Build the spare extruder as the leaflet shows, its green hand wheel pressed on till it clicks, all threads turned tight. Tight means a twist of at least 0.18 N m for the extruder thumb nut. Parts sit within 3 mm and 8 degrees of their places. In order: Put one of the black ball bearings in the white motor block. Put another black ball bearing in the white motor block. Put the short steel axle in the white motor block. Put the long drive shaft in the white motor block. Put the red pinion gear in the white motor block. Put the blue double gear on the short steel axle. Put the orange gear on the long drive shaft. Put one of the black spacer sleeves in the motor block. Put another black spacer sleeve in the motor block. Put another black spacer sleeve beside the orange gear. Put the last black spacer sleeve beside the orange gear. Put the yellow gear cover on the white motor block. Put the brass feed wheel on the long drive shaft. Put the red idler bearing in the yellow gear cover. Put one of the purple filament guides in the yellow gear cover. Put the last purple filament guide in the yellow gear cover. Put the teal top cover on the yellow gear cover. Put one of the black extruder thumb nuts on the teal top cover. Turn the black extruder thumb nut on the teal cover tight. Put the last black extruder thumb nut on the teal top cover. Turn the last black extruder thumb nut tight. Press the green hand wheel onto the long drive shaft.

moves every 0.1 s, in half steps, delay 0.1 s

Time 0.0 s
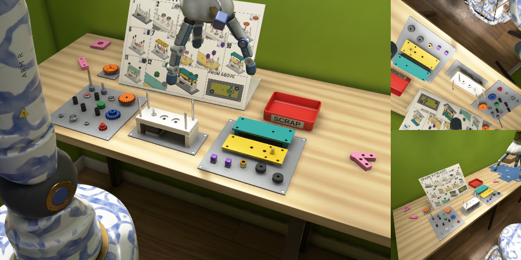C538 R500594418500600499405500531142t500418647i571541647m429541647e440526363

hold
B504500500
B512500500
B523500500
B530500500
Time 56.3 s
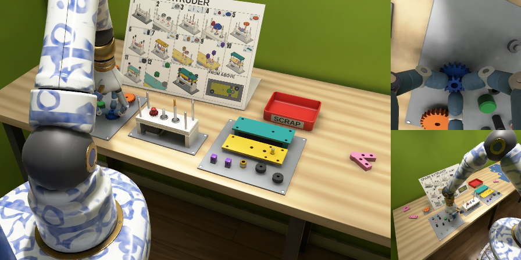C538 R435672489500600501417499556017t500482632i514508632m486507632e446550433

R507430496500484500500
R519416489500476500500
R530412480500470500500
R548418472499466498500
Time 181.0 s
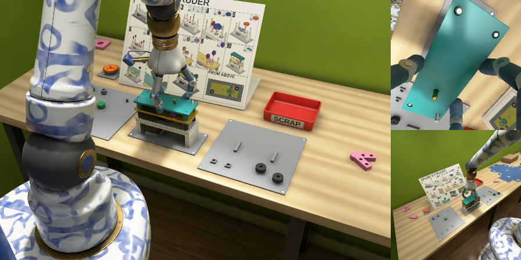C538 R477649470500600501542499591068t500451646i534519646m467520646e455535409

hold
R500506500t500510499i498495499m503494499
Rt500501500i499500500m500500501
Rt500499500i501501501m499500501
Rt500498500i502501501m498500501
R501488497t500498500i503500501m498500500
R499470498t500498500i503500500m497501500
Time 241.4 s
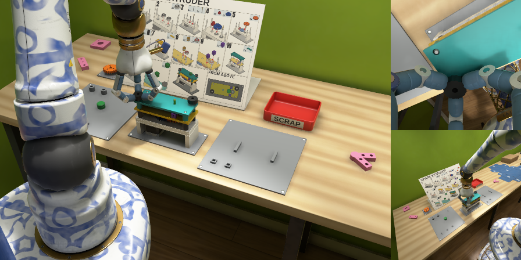C538 R458648469501600500512500401020t500481631i515508631m485509631e439534409

hold
hold
R499500503500494500500t500506497i490495495m508493495
R500500504500490500500t500503499i496498498m504497498
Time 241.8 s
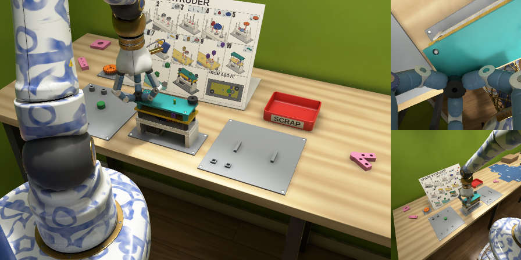C538 R458648469500600500512500401020t500481631i515508631m485508631e439533408

R500502504500482500500t500499500i500499500m501500500
R499502503500470500500i501500500m499501500
R499502503500440500500t500497500i502500500
R499502503500408500500t500497500i502500500m498501500
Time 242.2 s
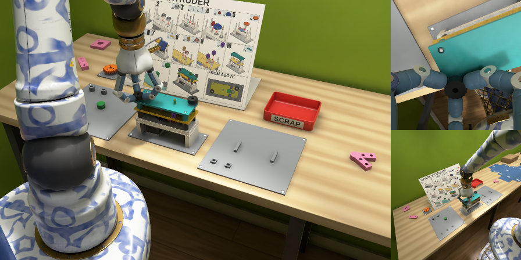C538 R458648469500600500529500404022t500480631i516509632m483509632e439534408

R501500502500392500500t500497500i502500500m498501500
R500500500500390500500t500499500i502500499
R500500500500392500500i501500499m499501499
R500500500499390498500
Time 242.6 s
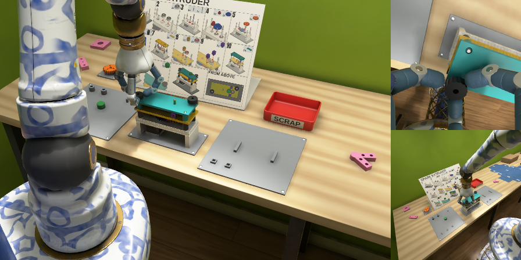C538 R458648469500600500586500450027t500477631i518510632m481510632e442533408

R500498500500390500500i501501500m499501500
R500498500500390500500t500500501i502502501m499501501
R502500499500390500500t500499501
R502500499500390500500
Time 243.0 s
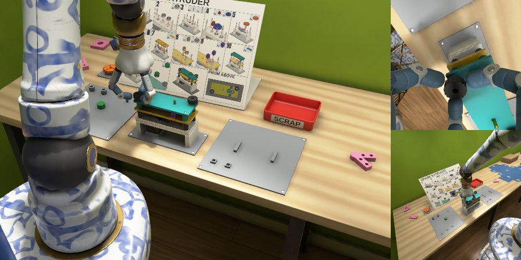C538 R458648469500600500597500526029t500477632i520511632m480511632e445533408

R500500500500392500500
R500500500500390500500
R500500500499390498500
R500500500499390498500
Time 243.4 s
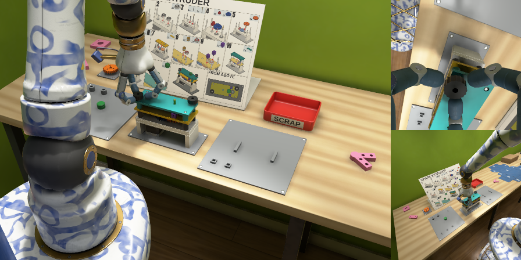C538 R458648469500600500550500586030t500476632i520511632m480511632e448533407

R500500500500390500500
R500500500500392500500
R500500500500392500500
R500500500500392500500
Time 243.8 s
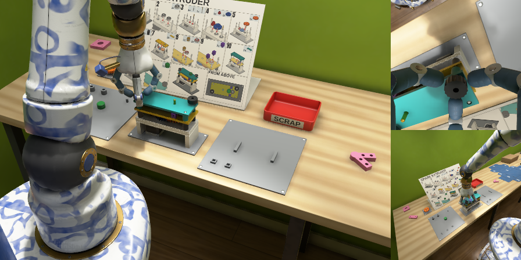C538 R458648469500600500474500597030t500476632i520511632m480511632e451533407

R500500500499392498500
R500498500499390498500
R500498500500390500500
R502500499500390500500
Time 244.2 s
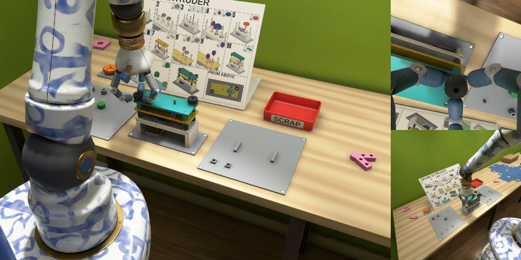C538 R458648469500600500414501550030t500476632i520511632m480511632e454534406

R502500499499392498500
R500500500499392498500
R500500500500390500500e527504498
R500500500500390500500
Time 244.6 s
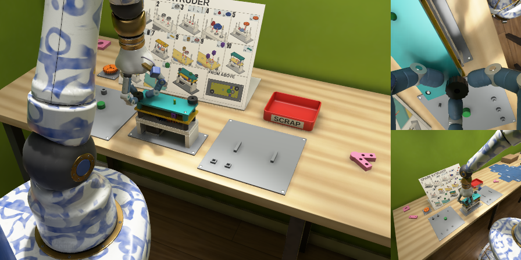C538 R458648469500600500403500475030t500476632i520511632m480511632e457534406

R500500500500390500500
R499500498499392498500
R500500500499390498500
R500500500500398500500
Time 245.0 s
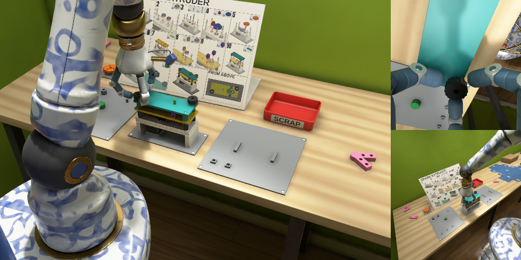C538 R458648469501600500449500414030t500476632i520511632m480511632e462535405

R500500500498434501500
hold
R500500500500496500500
hold
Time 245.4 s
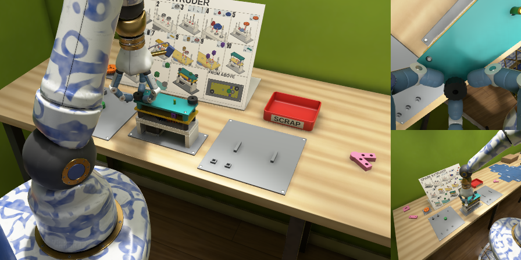C538 R458648469500600499486499401030t500476632i520511632m480511632e466536405

Rt500503500i498499500m502499500
R500498500502504499500t500506500i496498500m504498500
R500498500503510501500
R500498500501522502500t500504500i496498500m504498500
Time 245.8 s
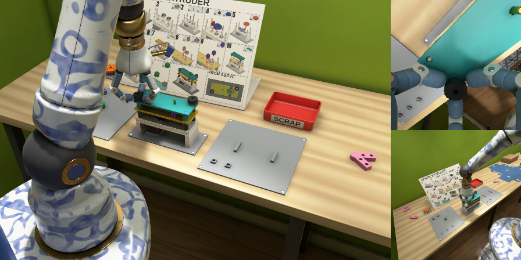C538 R458648469501600500485500401025t500480632i518510632m482510632e465536405

R500498500501538502500t500498500i496498500m499501500
R500498500500568500500t500498500
R500500500500598500500t500502498i496498498m505496497
R498500501501614502500t500507496i492496494m510494494
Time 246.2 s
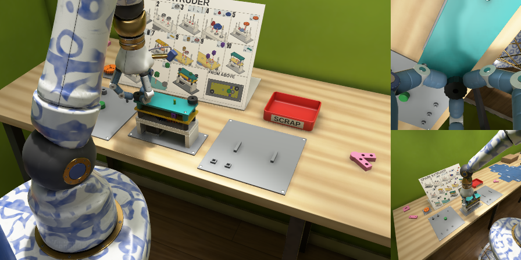C538 R458648469500600500450500414024t500480633i516508633m482511633e463535404

R498500501501616502500t500510494i488494491m514491491
R501498502501618502500
R499498503501618502500t500508496
R499498503501616502500t500507496i487496492m511492492
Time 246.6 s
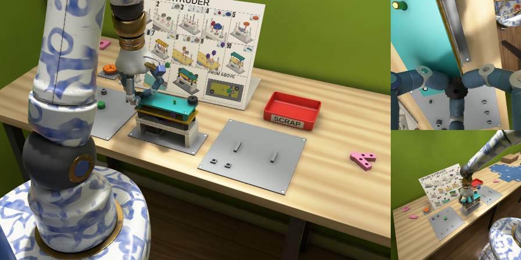C538 R458648469500600501402500479020t500483631i516507632m485511632e458534405

R499498503499616503500
R499498503499616503500
R499498503501616502500
R499496503501616502500
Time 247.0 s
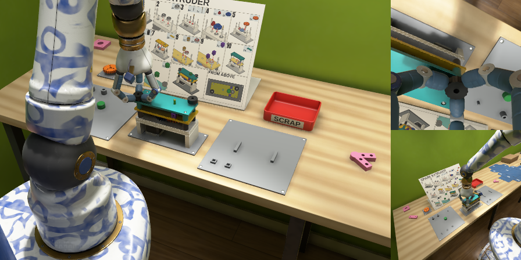C538 R458648469500600501419500559020t500483631i517506632m485510632e455533406

R501496502499616503500
R501498502499616503500
R501498502501616502500i487498492
R501496502501616502500
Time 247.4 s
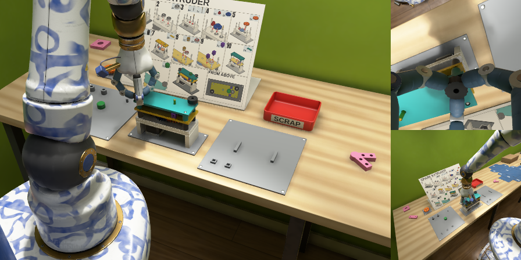C538 R458648469500600500489500599020t500482631i516506632m485510632e451533406

R502498503501616502500
R502498503501616502500
R501496502501616502500
R501498502499616503500
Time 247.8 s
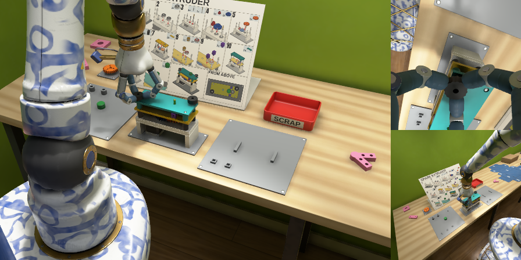C538 R458648469500600501566500575020t500482632i516507632m484510632e448533407

R503498501499616503500
R503496501501618502500
R500496500500616500500
R500498500500616500500
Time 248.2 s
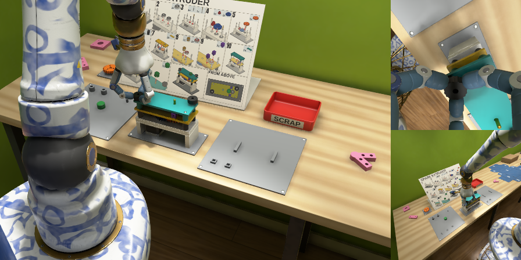C538 R458648469500600501600500501020t500482632i515508632m484510632e445533407

R500498500501616502500
R500496500501616502500
R500496500499616503500
R500498500499616503500
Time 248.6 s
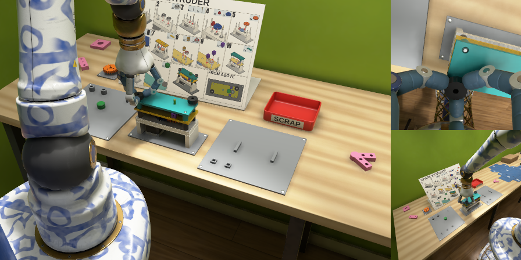C538 R458648469500600501568501427020t500483631i515508632m484510632e442533408

R500498500500610500500
R500496500500572500500
R498496501500528500500
hold
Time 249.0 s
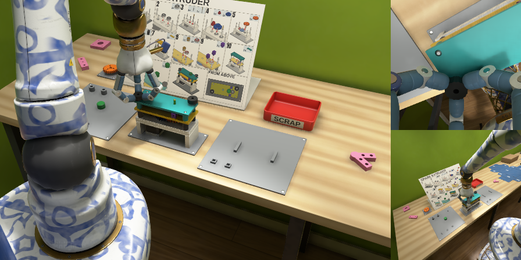C538 R458648469500600501512501401020t500483631i515508632m484510632e439533409

Rt500506496i489496493
Rt500505497i491496494m509494494
R498496501500496500500t500502499i497499498m503498498
R498496501500490500500t500499500i501500500m499500500
R499496498500480500500i501501500m499500500
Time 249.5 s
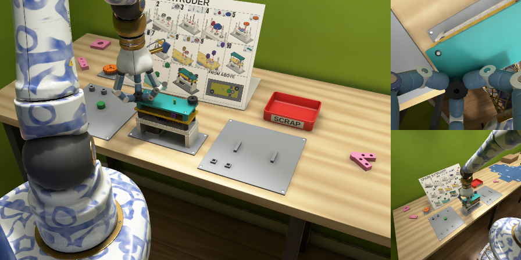C538 R458648470500600501513501401021t500482632i516509632m483511632e439533409

R499498498500468500500t500498500i501501500m499501500
R500498500499440498500t500497500i501501500m498501500
R500500500501410497500t500496500i502501499m498502500
R500500500501394497500t500497500
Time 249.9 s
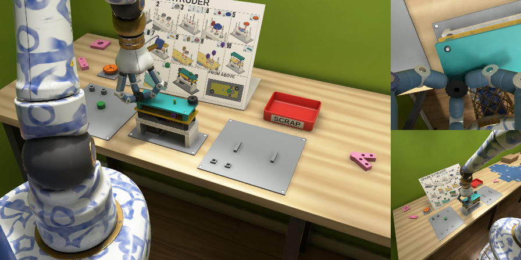C538 R458648470500600500544500410026t500480632i518510633m482511633e440533408

R502500499499390498500
R500498500499390498500i501501500m499500500
R500500500500390500500
R500500500500392500500t500499501
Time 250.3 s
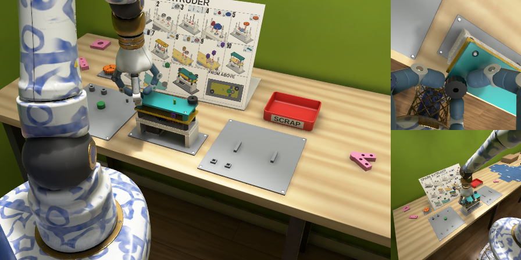C538 R458648470500600500595500468029t500477632i519511632m480512633e443533408

R502500499500392500500
R500498500501392497500
R500498500501390497500
R500500500499390498500
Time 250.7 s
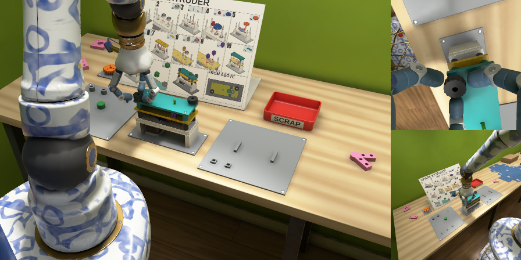C538 R458648469500600501590499544030t500477633i520512632m480512633e445533407

R502500499499392498500
R500500500500392500500
R500500500500390500500
R500500500499390498500
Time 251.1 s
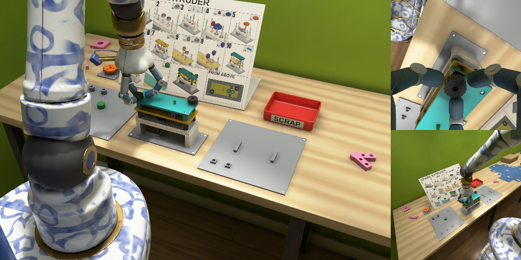C538 R458648469500600501533499595030t500476633i520512632m480512633e448533406

R500500500501392497500
R500500500499390498500
R502500499499390498500
R502500499499390498500
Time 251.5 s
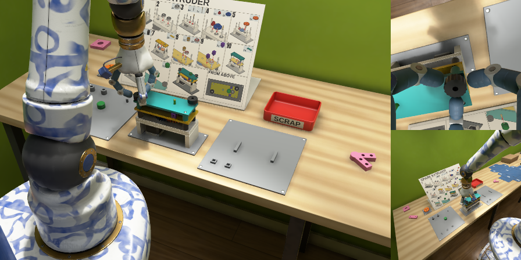C538 R458648469500600500456500590030t500476633i520512632m480512633e451533406

R500498500499390498500
R500500500500392500500
R500500500500392500500
R500500500501390497500e523504496
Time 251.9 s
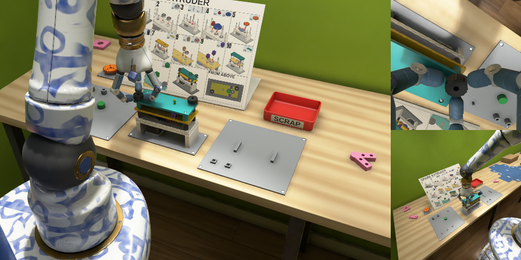C538 R458648469500600500406500533030t500476633i520512632m480512633e454533406

R500498500501390497500
R502500499499392498500
R502500499499392498500
R500500500499390498500
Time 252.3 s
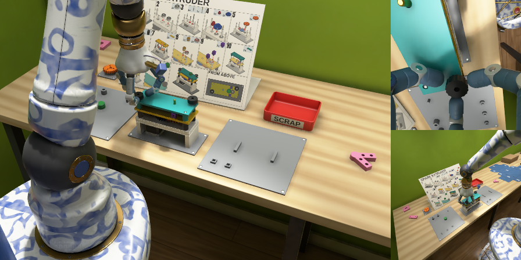C538 R458648469500600500410500457030t500476633i520512632m480512633e459534405

R500500500500390500500
R500500500500392500500
R500500500500398500500
R500500500499434498500
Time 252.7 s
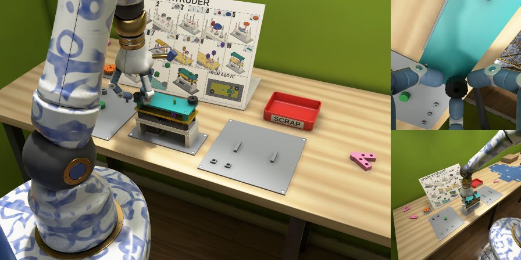C538 R458648469500600500467500406030t500476633i520512632m480512633e463535404

R500500500500474500500
hold
hold
R501500497500504500500t500503500i498499501m502498500
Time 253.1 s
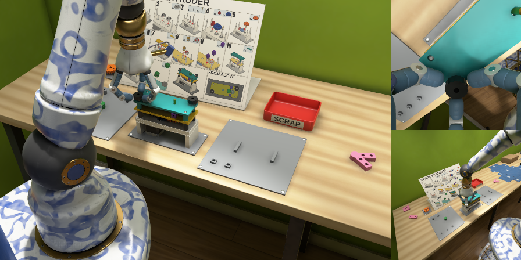C538 R458648470500600500487500401030t500476633i520512632m480512633e466536404

R499500498499510498500t500505500i496498501m504497500
R500500500499522498500t500505500
R500500500500538500500t500504500i495497500m504497500
R500500500501570502500t500501500i495497500m501500500
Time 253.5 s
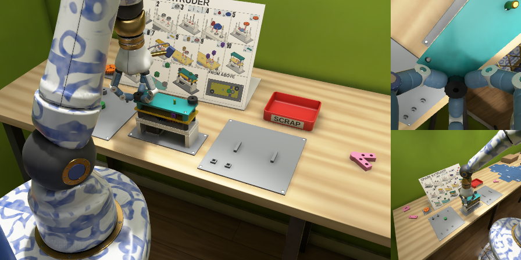C538 R458648469500600500476500403023t500481633i517510633m483510633e465536405

R500500500501598502500t500500499i497498498m503498498
R500500500500612500500t500504496i493496494m508495494
R500500500500614500500t500508494i488494490m512492491
R501498502501616502500
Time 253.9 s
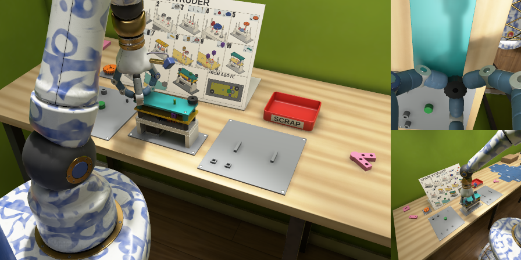C538 R458648469500600500419500441020t500481632i515508632m484510632e461535405

R501498502501618502500m511492492
R501496502500616500500
R501496502500616500500
R501496502501616502500t500507496
